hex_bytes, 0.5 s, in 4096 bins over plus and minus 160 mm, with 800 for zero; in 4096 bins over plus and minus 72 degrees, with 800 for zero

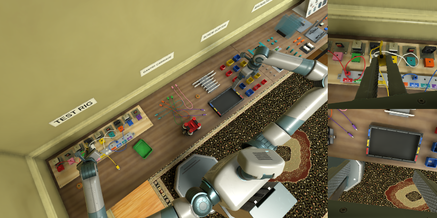R 520 950 616, 0 100 0, 81 0 59, 128. L -469 1055 177, -41 75 52, 69 -12 72, 16. Base. Camera 1353, 0 92 40, 100 0 0

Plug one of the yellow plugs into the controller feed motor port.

8008008008008008000003FB716D2C7CC91A8EEFFF800800800
